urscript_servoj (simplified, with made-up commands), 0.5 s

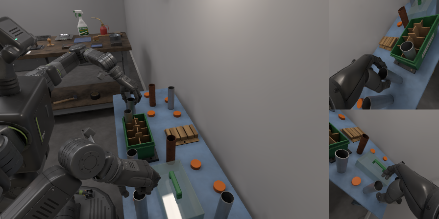R joints 103 89 -72 128 -94 75 -150, 407 -345 171, 0 0 -100, 98 17 0, 51, tips 15 13 124, 24 80 126, 6 80 125, -10 41 66, -22 39 59. L joints 108 65 -88 128 77 -65 38, 444 184 127, 0 0 -100, -87 49 0, 34, tips 15 -23 124, 23 -72 125, 6 -72 125, -10 -40 65, -21 -39 59. Torso joints 192. Base. Camera 398 -667 659, 21 79 -57, 97 -26 0
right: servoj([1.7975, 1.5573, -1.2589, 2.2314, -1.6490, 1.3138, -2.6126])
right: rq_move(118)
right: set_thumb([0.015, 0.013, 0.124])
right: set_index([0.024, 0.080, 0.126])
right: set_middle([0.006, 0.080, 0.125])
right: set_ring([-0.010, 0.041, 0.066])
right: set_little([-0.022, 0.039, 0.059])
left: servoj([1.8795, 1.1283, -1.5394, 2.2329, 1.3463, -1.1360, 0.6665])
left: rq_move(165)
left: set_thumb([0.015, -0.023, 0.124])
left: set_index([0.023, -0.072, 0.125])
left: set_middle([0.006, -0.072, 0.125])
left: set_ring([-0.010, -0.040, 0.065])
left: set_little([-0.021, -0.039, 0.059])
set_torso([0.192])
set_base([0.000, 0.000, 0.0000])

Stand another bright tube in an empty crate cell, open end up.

right: rq_move(117)
right: set_little([-0.021, 0.039, 0.059])
left: servoj([1.8935, 1.1259, -1.5431, 2.2298, 1.3567, -1.1387, 0.6647])
left: rq_move(211)
left: set_thumb([0.017, -0.041, 0.119])
left: set_index([0.022, -0.061, 0.123])
left: set_middle([0.006, -0.062, 0.122])
left: set_ring([-0.010, -0.040, 0.059])
left: set_little([-0.020, -0.039, 0.054])
set_base([0.000, 0.000, 0.0001])
